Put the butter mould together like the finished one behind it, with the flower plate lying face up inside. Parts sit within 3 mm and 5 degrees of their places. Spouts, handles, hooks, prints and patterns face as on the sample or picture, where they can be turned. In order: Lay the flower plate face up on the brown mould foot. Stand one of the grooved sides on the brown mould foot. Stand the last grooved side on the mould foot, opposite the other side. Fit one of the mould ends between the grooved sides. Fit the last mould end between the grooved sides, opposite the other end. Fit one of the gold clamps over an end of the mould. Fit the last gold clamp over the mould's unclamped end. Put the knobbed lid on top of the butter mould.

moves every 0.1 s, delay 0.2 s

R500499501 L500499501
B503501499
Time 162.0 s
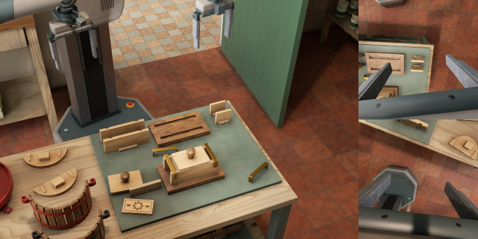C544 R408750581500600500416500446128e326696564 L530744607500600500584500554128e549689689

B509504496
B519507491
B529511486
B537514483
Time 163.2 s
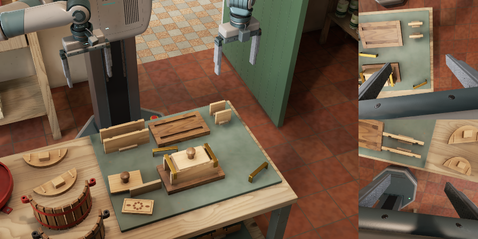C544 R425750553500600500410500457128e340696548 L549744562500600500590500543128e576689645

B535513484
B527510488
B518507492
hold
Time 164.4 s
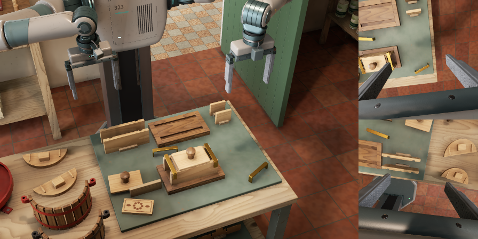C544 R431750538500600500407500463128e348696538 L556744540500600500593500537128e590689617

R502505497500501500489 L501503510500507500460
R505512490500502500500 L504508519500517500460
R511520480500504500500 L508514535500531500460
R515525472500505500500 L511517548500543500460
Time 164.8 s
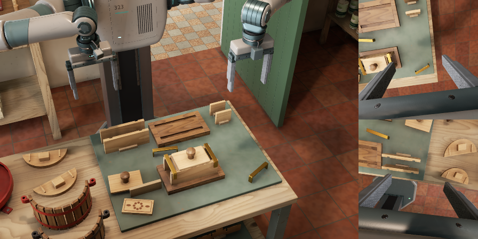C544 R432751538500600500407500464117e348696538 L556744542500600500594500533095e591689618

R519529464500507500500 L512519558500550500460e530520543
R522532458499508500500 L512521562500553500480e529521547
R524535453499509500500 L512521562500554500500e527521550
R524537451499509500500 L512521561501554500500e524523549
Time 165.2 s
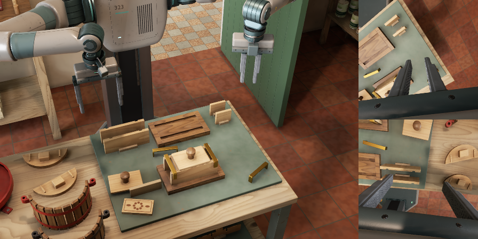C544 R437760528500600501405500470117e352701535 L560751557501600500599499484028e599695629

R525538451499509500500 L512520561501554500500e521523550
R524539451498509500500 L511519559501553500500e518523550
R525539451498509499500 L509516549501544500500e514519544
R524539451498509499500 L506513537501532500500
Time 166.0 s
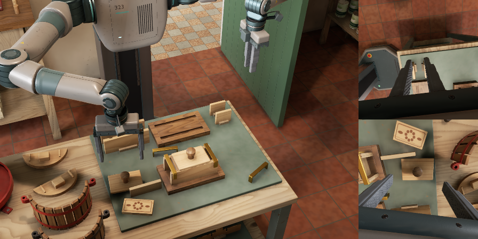C544 R455786494500600501400500491117e374715525 L566763590500600499538499407028e611708661

R522531456498509499500
R519529462498507499500
R514524470498506499500
R510519479498504500500
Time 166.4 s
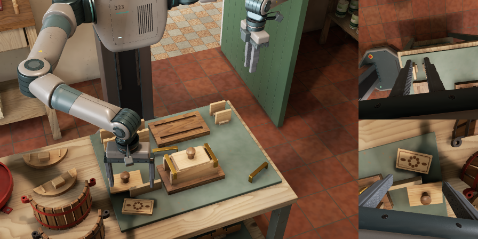C544 R464799478500600501400500502117e390722523 L566763590500600500537500407028e611708661

R505511489
hold
R500500499
hold
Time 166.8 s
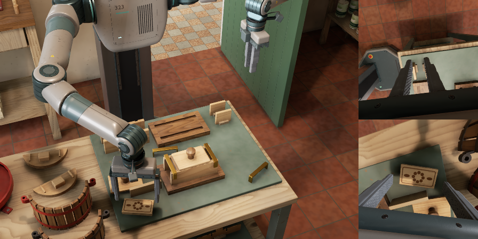C544 R467805471500600500400500507117e400727523 L566763590500600500537500407028e611708661

hold
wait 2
R498499502 L498498501
R497498502
hold
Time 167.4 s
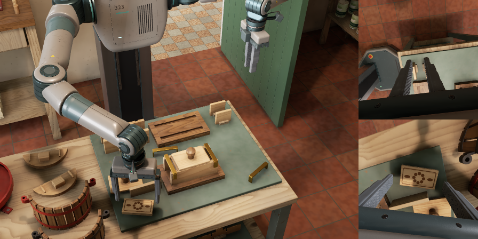C544 R467805471500600500400500507117e400727523 L566763590500600500537500407028e611708661

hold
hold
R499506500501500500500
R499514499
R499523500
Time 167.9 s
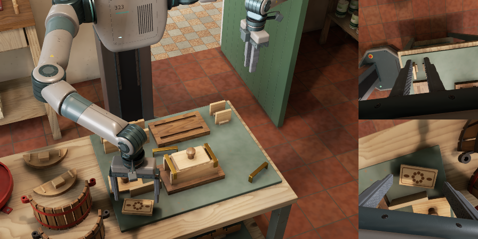C544 R467805471500600499400500507117e399727523 L566762590500600500537500407028e611708661

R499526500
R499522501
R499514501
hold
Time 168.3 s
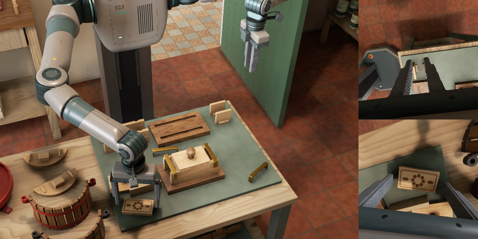C544 R467812471500600501400500507117e401731523 L566762590500600500537500407028e611708661

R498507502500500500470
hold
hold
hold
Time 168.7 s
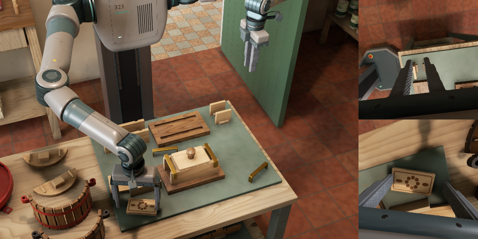C544 R467814471502600500400502507117e400732523 L566762591500600500537499407028e611708661

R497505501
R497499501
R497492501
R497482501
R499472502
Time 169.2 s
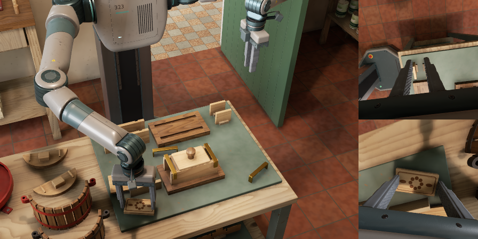C544 R467814471502600500400502507088e400732523 L566762591500600500537500407028e611708661

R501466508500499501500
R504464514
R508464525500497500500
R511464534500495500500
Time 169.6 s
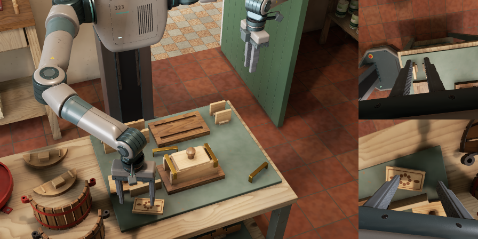C544 R467807471501600500400501507087e399728523 L566762590500600500537500407028e611708661

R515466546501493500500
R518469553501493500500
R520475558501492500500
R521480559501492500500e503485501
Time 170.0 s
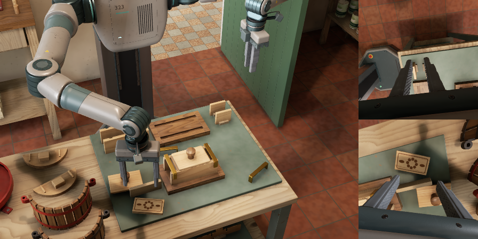C544 R471795481500600500400500501087e396721523 L566762590500600500537500407028e611708661

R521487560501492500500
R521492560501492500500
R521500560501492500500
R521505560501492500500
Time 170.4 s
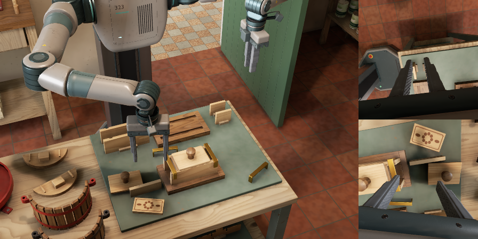C544 R478787501500600500400500492087e395715523 L566762590500600500537500407028e611708661

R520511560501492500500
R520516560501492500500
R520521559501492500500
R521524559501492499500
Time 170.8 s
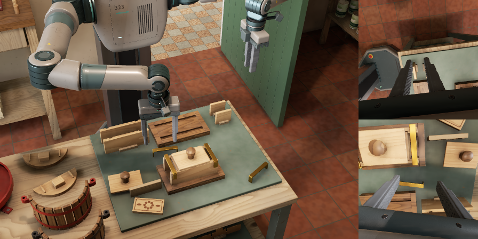C544 R485788522500600500402500483087e400715524 L566762590500600500537500407028e611708661

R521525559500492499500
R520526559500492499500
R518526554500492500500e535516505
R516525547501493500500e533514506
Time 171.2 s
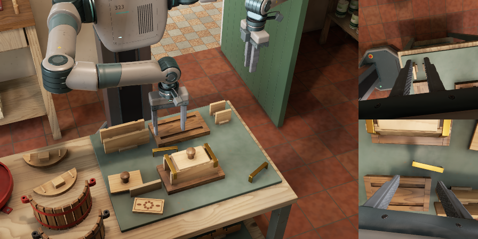C544 R492796542500600500404500473087e410719524 L566762590500600500537500407028e611708661

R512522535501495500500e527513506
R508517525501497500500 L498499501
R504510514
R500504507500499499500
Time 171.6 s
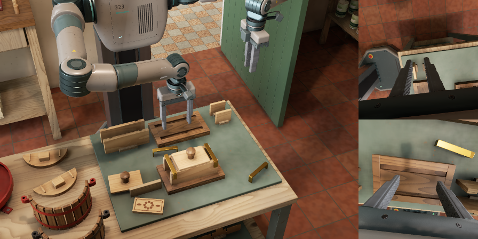C544 R498805559500600500406500465087e421724526 L566763591500600500537500407028e611708661

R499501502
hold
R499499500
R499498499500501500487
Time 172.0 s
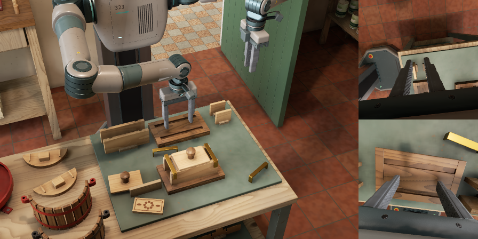C544 R499808563500600500407500464087e423726527 L566762591500600500537500407028e611708661

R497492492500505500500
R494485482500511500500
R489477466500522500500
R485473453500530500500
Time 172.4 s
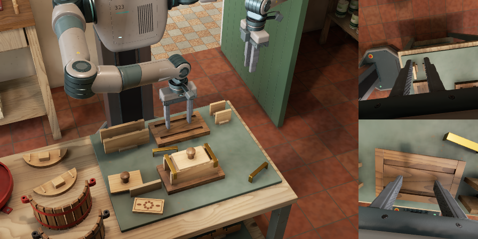C544 R499808562500600500406500465074e423726527 L566762591500600500537500407028e611708661

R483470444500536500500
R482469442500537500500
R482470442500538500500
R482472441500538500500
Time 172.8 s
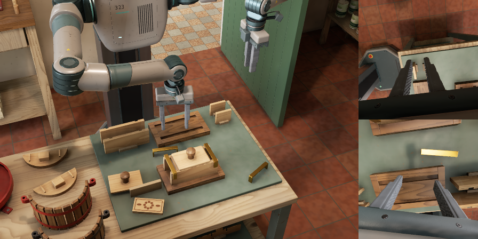C544 R496799548500600500400500496074e414721525 L566762591500600500537500407028e611708661

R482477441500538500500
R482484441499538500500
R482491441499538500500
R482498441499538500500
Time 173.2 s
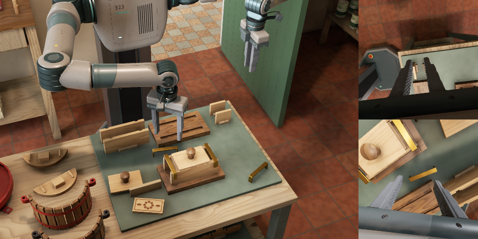C544 R490790527500600501409500540074e405716524 L566762591500600500537500407028e611708661

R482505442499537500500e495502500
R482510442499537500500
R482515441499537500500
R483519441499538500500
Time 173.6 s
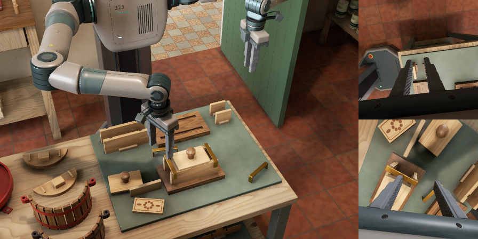C544 R485788506500600501436500577074e401716524 L566762591500600500537500407028e611708661

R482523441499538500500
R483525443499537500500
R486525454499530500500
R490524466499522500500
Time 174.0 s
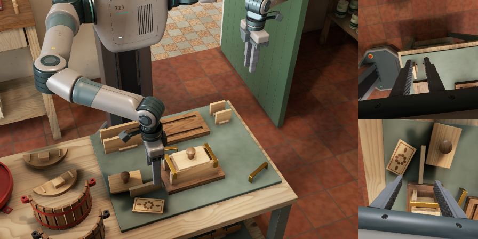C544 R479794486500600501476499597074e403719523 L566762591500600500537500407028e611708661

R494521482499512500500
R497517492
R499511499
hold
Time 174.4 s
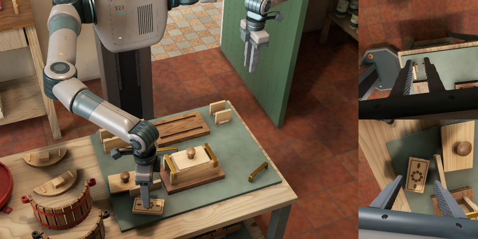C544 R476803472500600501507499600074e408725524 L566762590500600500537500407028e611708661

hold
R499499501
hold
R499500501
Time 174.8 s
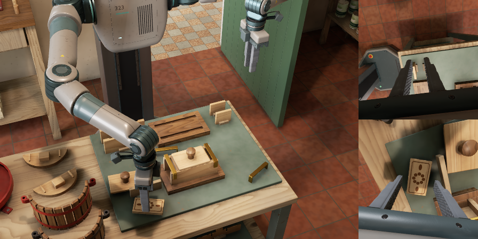C544 R476806471500600500508500600074e409727524 L566762591500600500537500407028e611708661

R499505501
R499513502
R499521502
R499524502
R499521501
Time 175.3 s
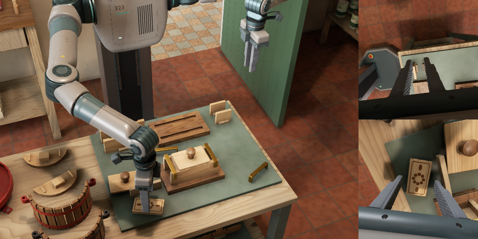C544 R476808471500600500508500600074e409728524 L566762591500600500537500407028e611708661

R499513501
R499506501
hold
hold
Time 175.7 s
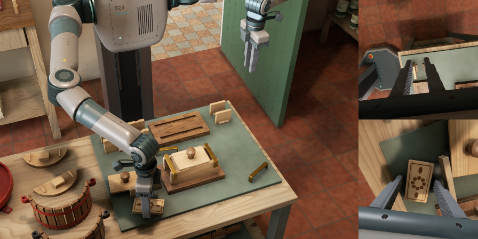C544 R476815472500600500507500600074e410732524 L566762590500600500537500407028e611708661

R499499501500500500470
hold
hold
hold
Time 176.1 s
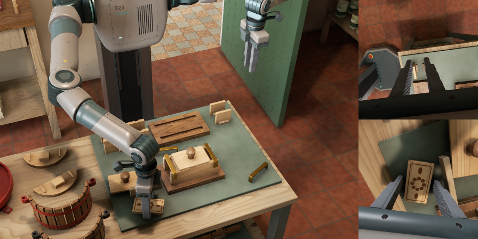C544 R476816472500600500507500600056e410733524 L566762591500600500537500407028e611708661

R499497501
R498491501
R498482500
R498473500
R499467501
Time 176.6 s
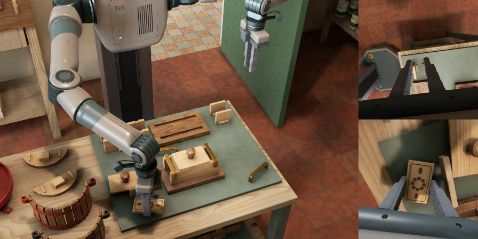C544 R476815472500600500507500600055e410732524 L566762591500600500537500407028e611708661

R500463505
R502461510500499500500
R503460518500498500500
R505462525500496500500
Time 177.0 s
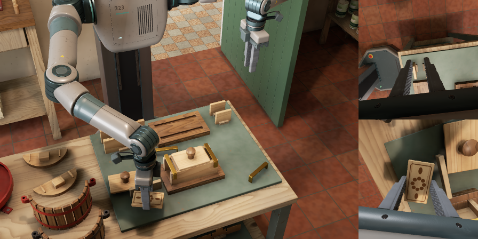C544 R476805472500600500507500600055e408727524 L566762591500600500537500407028e611708661

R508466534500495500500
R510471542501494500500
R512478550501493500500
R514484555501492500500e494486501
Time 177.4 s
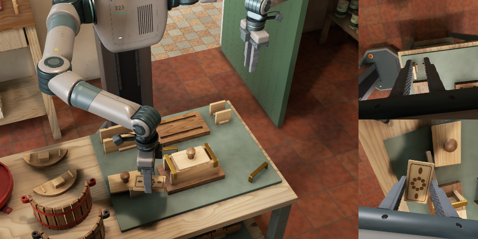C544 R478792479500600499504501600055e404719524 L566762591500600500537500407028e611708661

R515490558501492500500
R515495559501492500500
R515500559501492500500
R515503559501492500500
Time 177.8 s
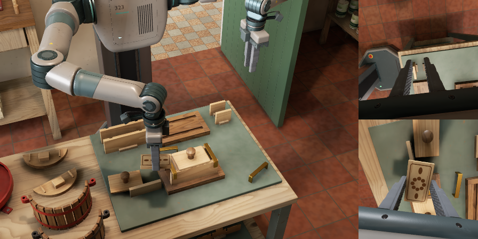C544 R482786497500600499495501600055e401713524 L566762591500600500537500407028e611708661

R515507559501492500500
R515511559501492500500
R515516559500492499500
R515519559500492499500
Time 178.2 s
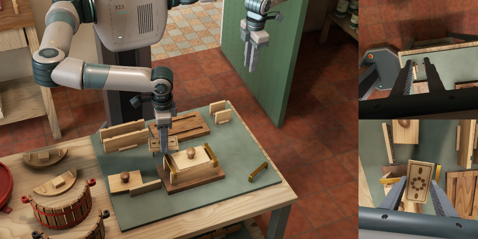C544 R488787517500600500485500599055e403713524 L566762591500600500537500407028e611708661

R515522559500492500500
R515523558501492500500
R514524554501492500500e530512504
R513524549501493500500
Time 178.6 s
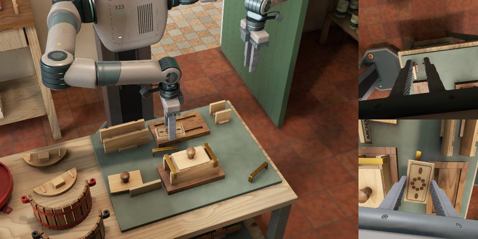C544 R493793538500600499476501597055e409716524 L566762591500600500537500407028e611708661

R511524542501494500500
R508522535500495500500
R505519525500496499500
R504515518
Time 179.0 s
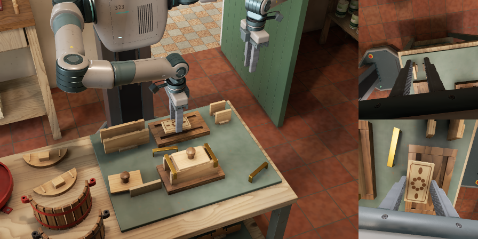C544 R498802555500600500467500595055e419720526 L566762591500600500537500407028e611708661

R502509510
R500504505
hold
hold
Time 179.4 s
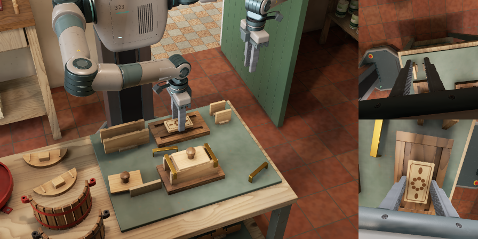C544 R500808562500600500464500593055e424724527 L566762591500600500537500407028e611708661

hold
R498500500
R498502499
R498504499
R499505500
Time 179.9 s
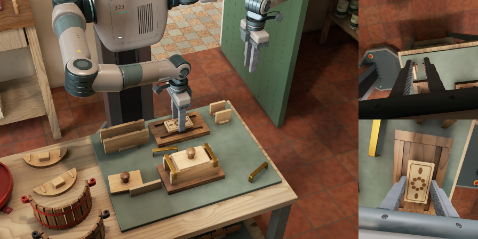C544 R499809563500600500464500593055e424724527 L566762591500600500537500407028e611708661

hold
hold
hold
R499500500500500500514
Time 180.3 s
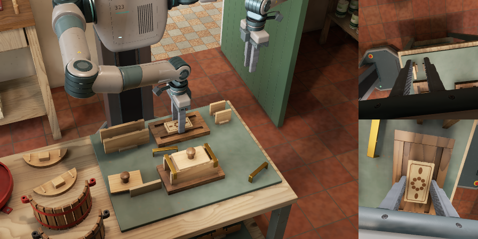C544 R499810562500600500464500593055e424725527 L566762591500600500537500407028e611708661

hold
hold
R499499501
R499493501
R499482501
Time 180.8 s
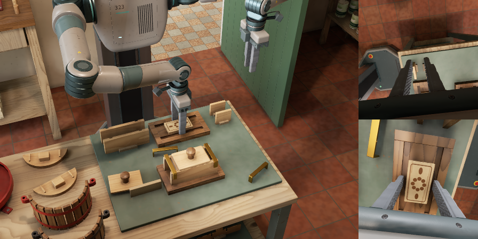C544 R499811562500600500464500593069e424726527 L566762591500600500537500407028e611708661

R495473498
R487470495
R474472489500500500461
R459475483
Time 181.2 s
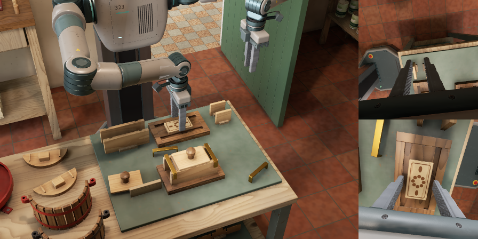C544 R499805562500600500464500593069e423723527 L566762591500600500537500407028e611708661

R448479477
R443483475
R442487475e438489498
R442491475
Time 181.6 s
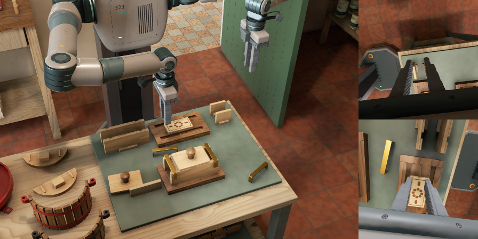C544 R485797555501600500464500593030e410717524 L566762591500600500537500407028e611708661

R442494475
R442498475
R448499477500500501500
R458501482
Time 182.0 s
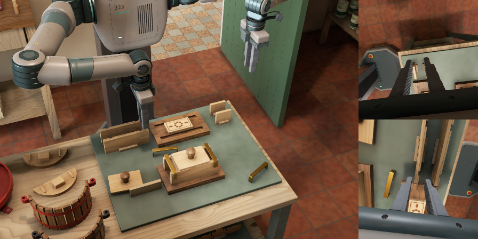C544 R466794546501600500464500593030e387714524 L566762591500600500537500407028e611708661

R473501489
R486501495
hold
hold
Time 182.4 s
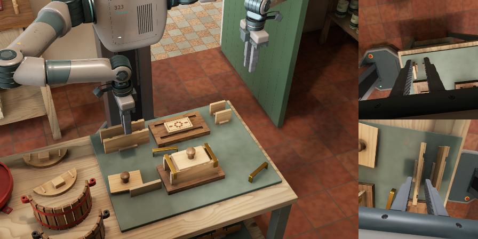C544 R452794540500600500464500593030e370715526 L565762591500600500537500407028e611708661

hold
hold
R499507501
R499516501
R499526502e503515498
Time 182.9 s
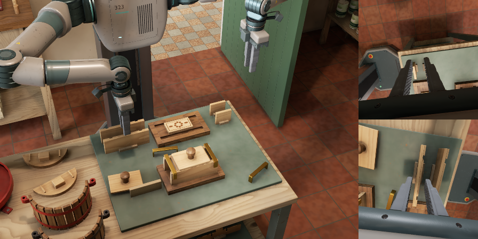C544 R452794540500600500464500593030e369716526 L566762591500600500537500407028e611708661

R499529501e504515499
R500524501 Le500500499
R499517501
hold
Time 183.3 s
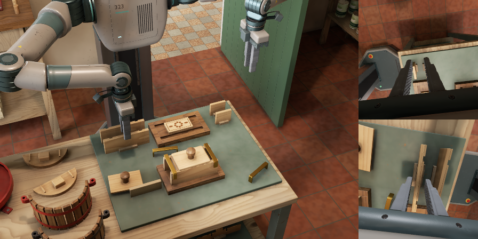C544 R452801540500600500464500593030e370719526 L566762590500600500537500407028e611708661

hold
hold
R499499500500500500470
hold
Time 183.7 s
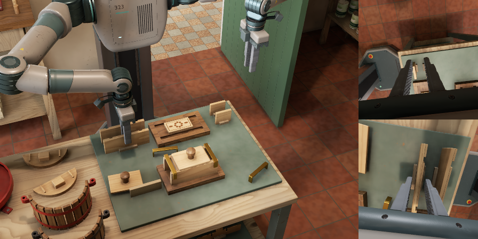C544 R452806540500600500464500593030e370721526 L566762591500600500537500407028e611708661

hold
hold
R500498501
R500494501
